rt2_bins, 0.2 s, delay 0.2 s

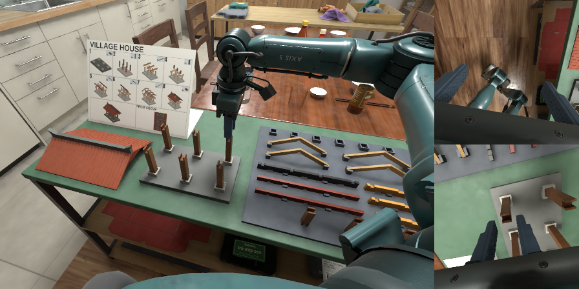R 479 -256 149, 1 0 -100, -75 66 -1, 29. L 410 312 278, 1 1 -100, 58 -82 0, 110. Base. Head -26 43. Camera 104 -36 498, 66 -32 -68, -44 -90 0

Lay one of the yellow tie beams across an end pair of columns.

0 128 128 128 128 128 128 187 128 128 128 128 128 128 0 129 130 126 128 128
